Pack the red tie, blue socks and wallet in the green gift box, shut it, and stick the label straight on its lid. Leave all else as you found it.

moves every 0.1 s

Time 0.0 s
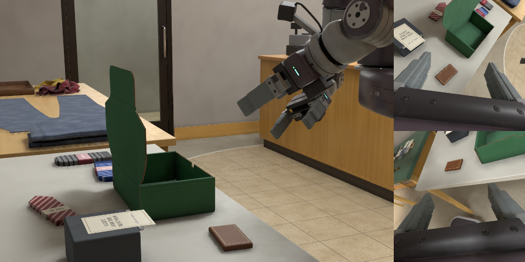C512 R553561547445547431441537572094e588469565 L524531467441554560563485576094e589439424

R500499499 L500500499
L501503491498502499500
L502507478494506498500
L503513462490510497500
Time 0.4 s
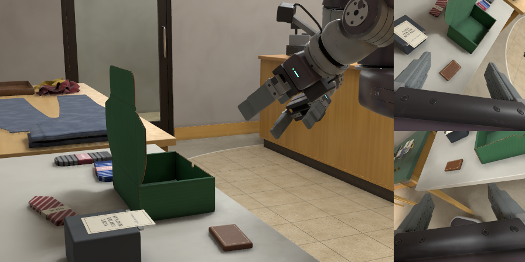C512 R553561547445546431441537572094e588469565 L525533461445559560567488573094e588438422

L504519448486513496500
L505522440484515495500
L505523438483516494500
L504520447485514495500
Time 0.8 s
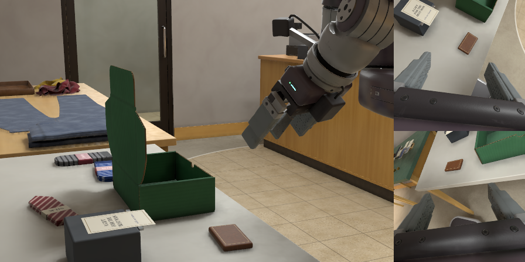C512 R553561547445546431441537572094e588470566 L527542438462574555581497559094e581438412

L503515460489510496500
L502508476493506498500
L501503489
hold
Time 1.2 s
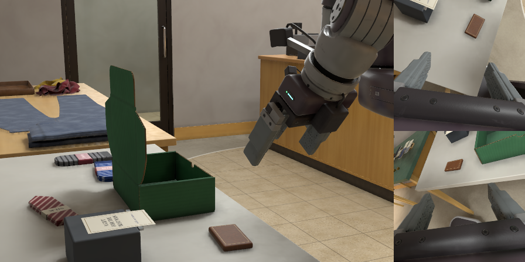C512 R553561547445546431441537572094e588470566 L527545429468580552585500553094e578439407

hold
hold
L501500499 B500497501
B501489502
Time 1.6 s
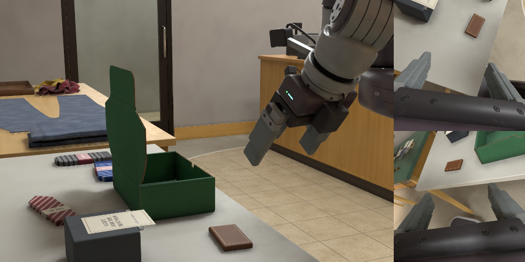C512 R553561547445547431441537572094e588470566 L527545430468580551585500553094e578439407

B502477504
B503465506
B504455508
B505447510
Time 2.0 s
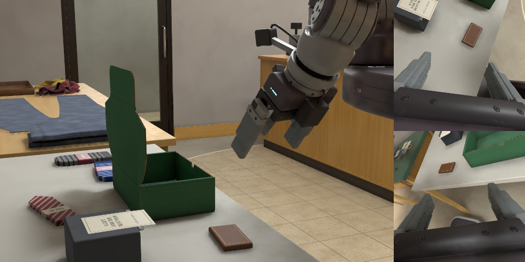C512 R546561561446547430440537571094e582470578 L522545442467580551584500554094e574439419

B506440512
B507437512
B507434512
B506434512
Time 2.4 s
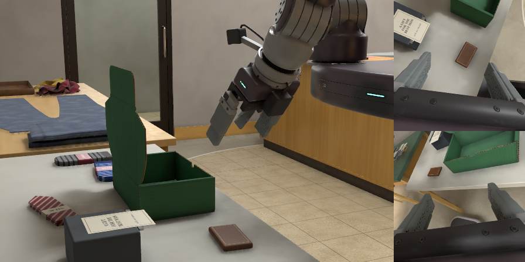C512 R533561583449547428438537569094e568470600 L513545464465580549582500557094e566439441

B506437512
B506443511
B505450509
B504458508
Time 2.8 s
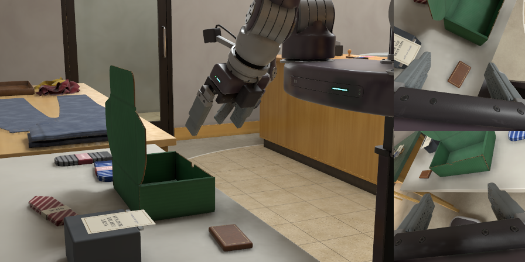C512 R521561602451546426436537567094e555469621 L505545482464580548580500560094e558439461

B503469506
B501481504
B501492501
B508499500
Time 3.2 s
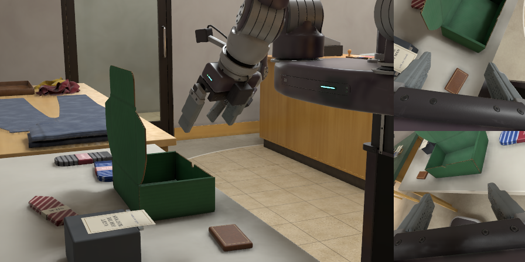C512 R517561607452546426435537566094e550469629 L502545488463580548580500561094e555439469

B520501500
B534500500
B546500500
B556500500
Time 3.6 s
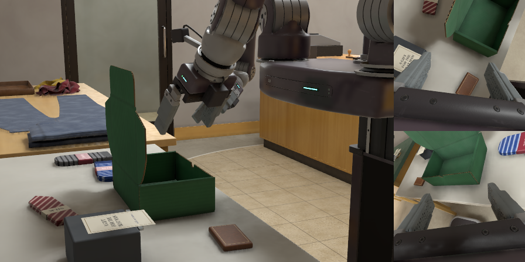C512 R503561602451546426435537566094e538470624 L488545482463580548580500561094e543439465

B563500500
B565500500
B564500500
B561500500
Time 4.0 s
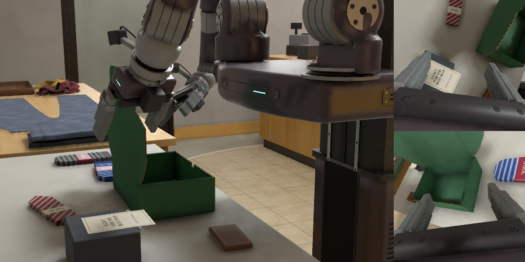C512 R478561592451547426435537566094e514469615 L463545472463580548580500561094e519439456

B555500500
B546500500
R503499500 B534500500
B520500500
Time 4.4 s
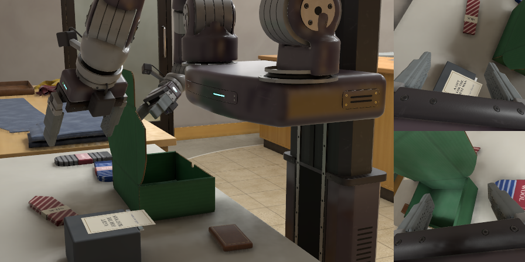C512 R461561586452547426435538566094e496470608 L446546466464580548580500560094e501439449

hold
hold
hold
hold
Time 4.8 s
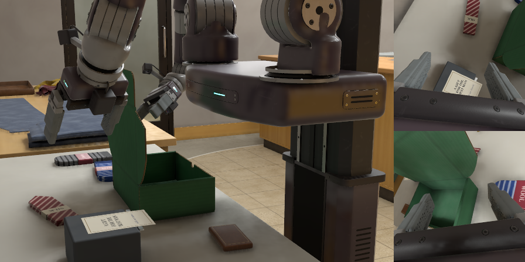C512 R462561586451546426435537566094e495470607 L447545466463580548580500561094e499439448

hold
hold
hold
hold
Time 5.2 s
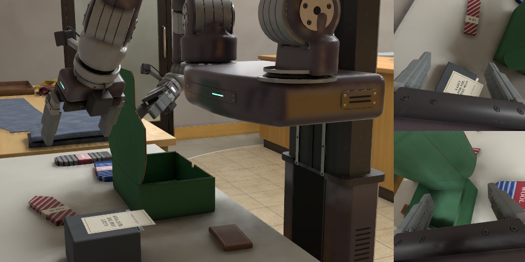C512 R461561586452547426435537566094e494470607 L446545466463580548580500561094e499439448

L498505508
L492512518
L484520530
L480526539
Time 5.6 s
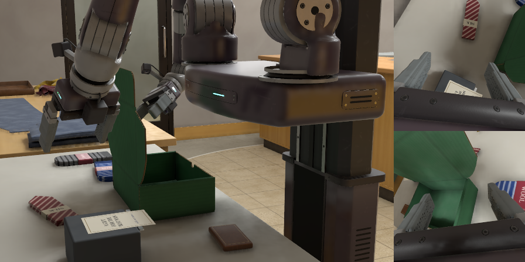C512 R461561586451547426435537566094e494470607 L441552475464580548580500560094e494443452

L478530546
L477531547
L476531548
L476531548
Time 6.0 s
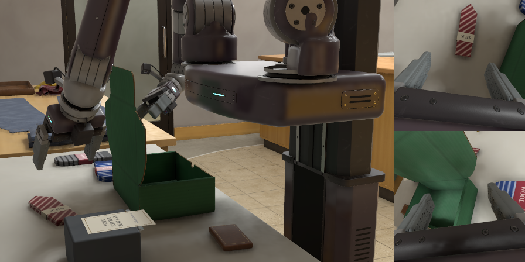C512 R461561586451547426435537566094e494469607 L432565496464580548580500560094e484455463

L476531549
L477530548
L478529546
L480526541
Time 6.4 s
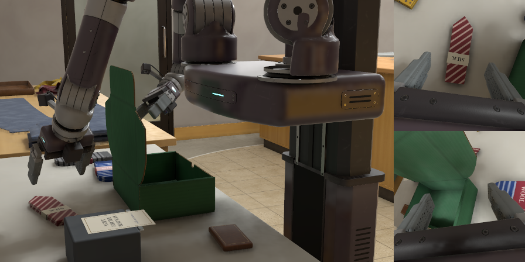C512 R461561586451547426435537566094e494469607 L422578515464580548580499560094e477470477

L485519530500500501500
L490512520
L495504509
hold
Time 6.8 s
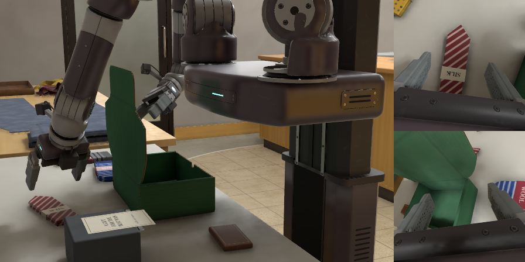C512 R461561586451547426435537566094e494469607 L419583523464580548580500560094e474478483

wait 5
L501499499
hold
hold
L498509502500500500489
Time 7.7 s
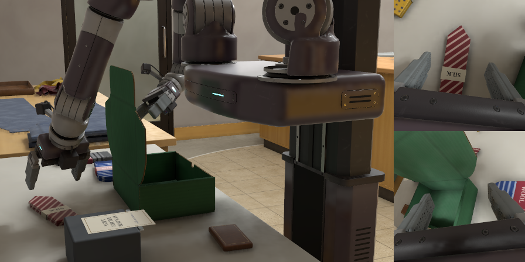C512 R461561586451547426435537566094e494469607 L419583523464580548580500560094e474478483

L495519505
L494524506
L495523505
L496520504
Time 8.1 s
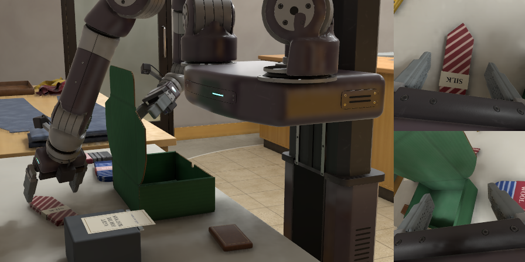C512 R461561586451547426435537566094e494469607 L416592525464580548580500560094e472487485

L498517502
L499514501
L500513500
L500508500
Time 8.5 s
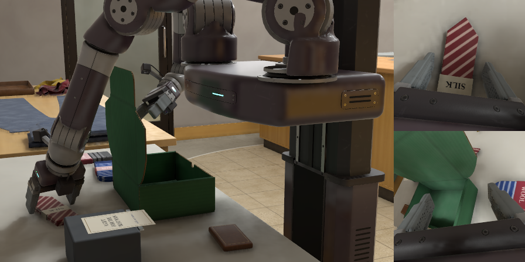C512 R461561586451547426435537566094e494469607 L415598526464580548580500560083e471494485

hold
hold
hold
L501499500500500500460
L501499500501500500460
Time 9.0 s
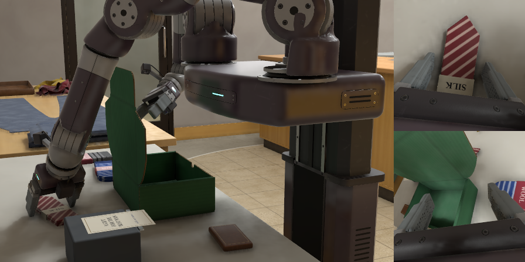C512 R461561586451547426435537566094e494469607 L415599526464580548580500560076e471495485

L501499499501500500460
L501499499500500500490
L501497499500500501490
L501485500500500501490
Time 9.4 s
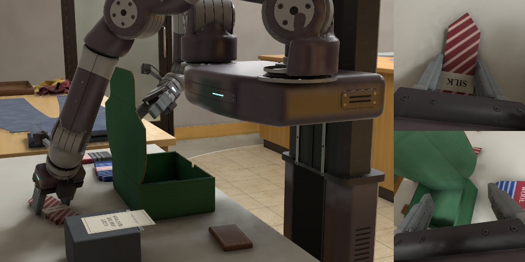C512 R461561586451547426435537566094e494469607 L415599526464580548580500560055e471495485

L501471499
L506459494
L511454486500501499500
L521461474500503499500
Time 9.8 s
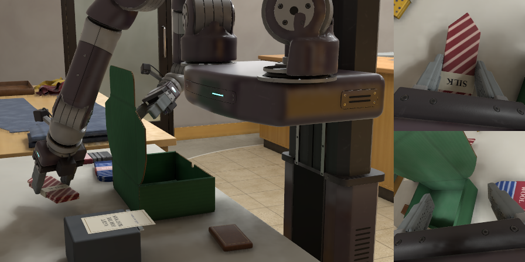C512 R461561586452546426435537566094e494469607 L417584523463580548580501560055e474480483

L530473463500505499500
L535482456500505499500
L536487453500505499500
L536490453500505499500
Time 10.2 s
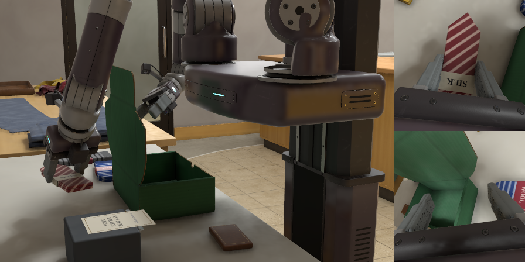C512 R461561586452546426435537566094e494470607 L430575506466580550583501555055e480468472

L536490453500505499500
L536491453500505499500
L535493452500505499500
L534495451500505500500
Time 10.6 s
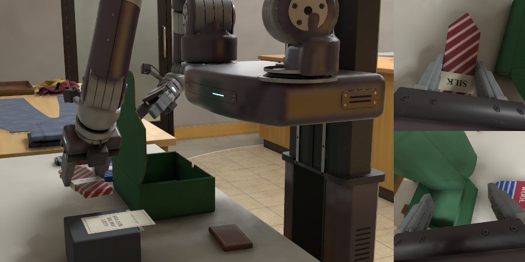C512 R461561586452546426435537566094e494470607 L444571487470580553587501549055e485461457

L534497451500505499500
L534498450500505499500
L534499450500505499500
L533499450500505499500
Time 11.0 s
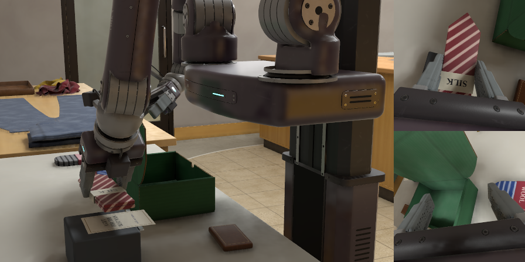C512 R461561586451546426435537566094e494470607 L457570466473579555590500543055e491459441

L532500450500504499500
L532500451500504499500
L530500454499505500500
L523500464499504500500
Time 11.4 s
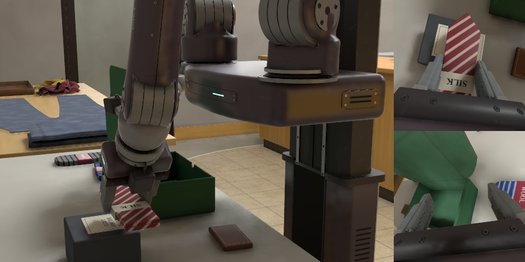C512 R461561586451546426435537566094e494470607 L470570446476579557593501538055e498459426

L516501475499503499500
L509501487
hold
hold
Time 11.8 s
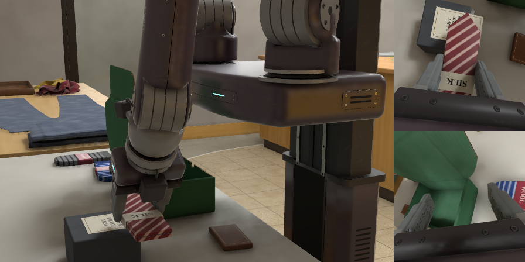C512 R461561586451547426435537566094e494470607 L474571440478580557593500536055e501459421

hold
hold
B496497500
B488493500
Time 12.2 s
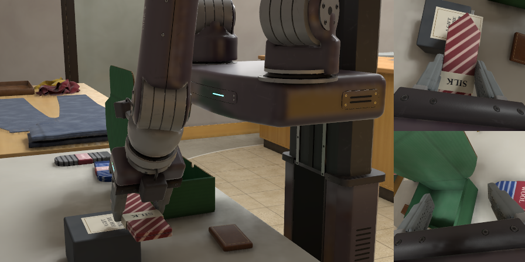C512 R461561586452547426435537566094e495470608 L474571440479580557593500535055e501459422

B479487500
B470481500
L503497503 B463476500
L501498502 B456473500
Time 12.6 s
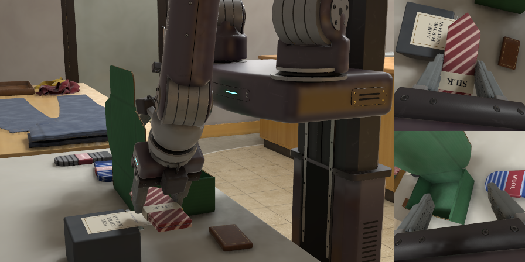C512 R470561597451547426435537566094e503470619 L482571451479580557593500536055e510459433

B450469500
B445466500
B441463500
B440463500
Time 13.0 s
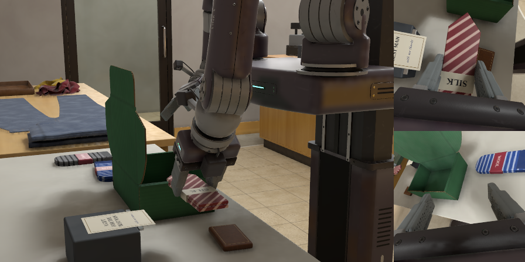C512 R485561617452547426435537566094e519470639 L498571471479580557593500535055e525459453

B439462500
B439462500
B442464500
B446467500
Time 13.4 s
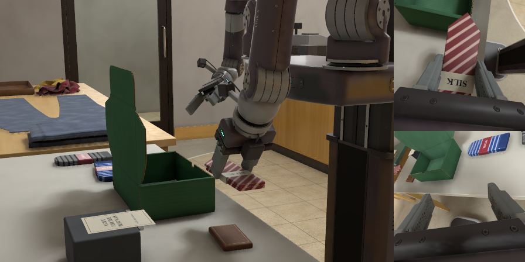C512 R503561641451546426435537566094e536470663 L516570495478580556593500536055e543459476

B450469500
B457473501
B464477501
B472482500
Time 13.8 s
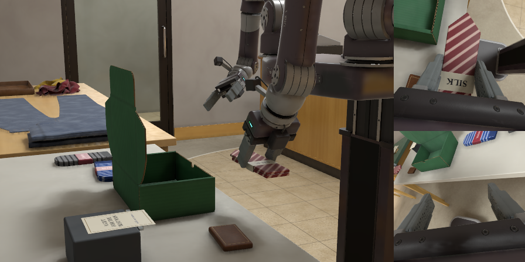C512 R517561659451546426435537566094e549470680 L529570513478580556593500536055e556459494

B480488500
B489493500
hold
hold
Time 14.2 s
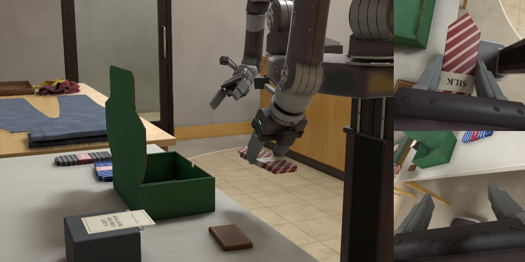C512 R521561664451546426435537566094e553469685 L533570518478580556593500536055e560459499

hold
hold
hold
hold
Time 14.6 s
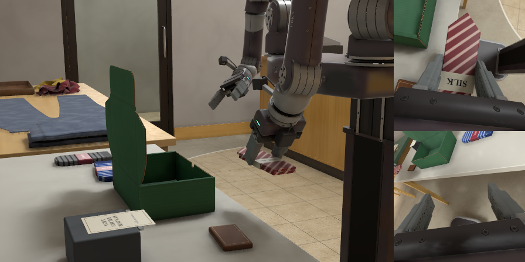C512 R520561663452547426435537566094e553470685 L533570517478580556593500536055e560459499

hold
hold
L488500505
L474500511
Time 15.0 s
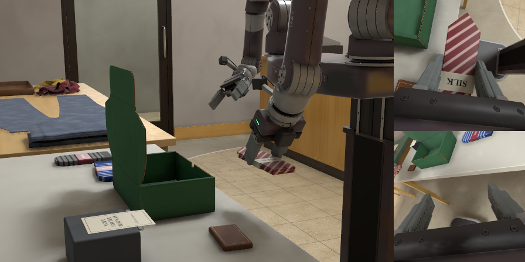C512 R520561663452547426435537566094e553470685 L531571518479580556593500536055e559459500

L460500517
L452499521
L447499524
L447500525
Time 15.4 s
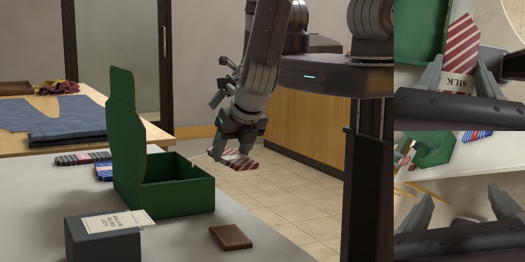C512 R520561663452547426435537566094e553470685 L513571527480580556594499535055e548461508

L447502526
L447502527500499501500
L449503527
L451503526
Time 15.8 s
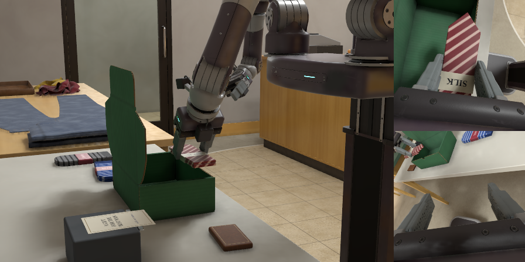C512 R520561663452547426435537566094e553470685 L491572538480580556594499535055e537467517

L460503522
L471502516
L485500508
hold
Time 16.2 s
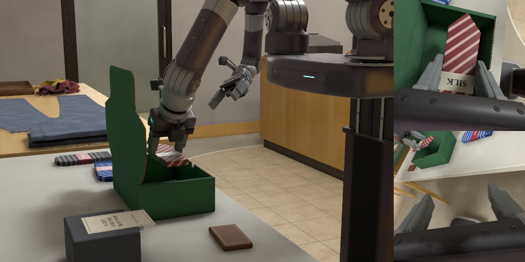C512 R520561664452547426435537566094e553470685 L478573546479580556594499535055e531473523

hold
hold
L495512497
L490526496500500501500
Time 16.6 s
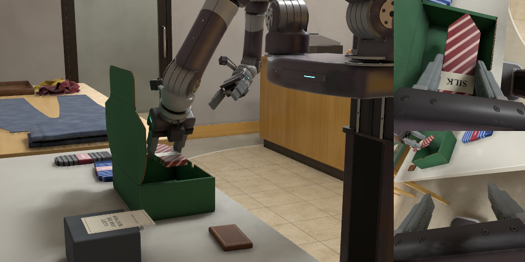C512 R520561664452546426435537566094e553470685 L478575546479580556593500536055e531474523

L492537496
L497539497
L500536498
L501530499
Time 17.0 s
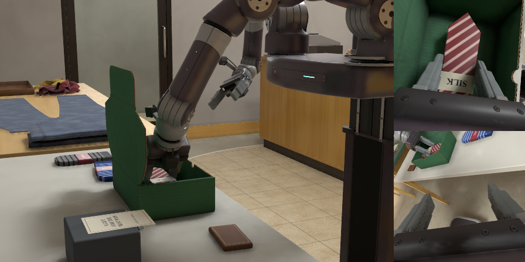C512 R520561663452547426435537566094e553470685 L475590545479580557594500535055e527489521

L501523499
L501516499
L501509499
hold
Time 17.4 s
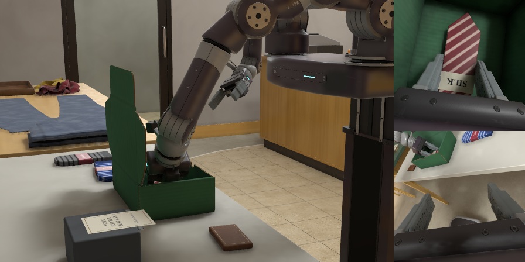C512 R520561663452547426435537566094e553470685 L475598545478580556593500536055e527496521

hold
hold
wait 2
L502499500
hold
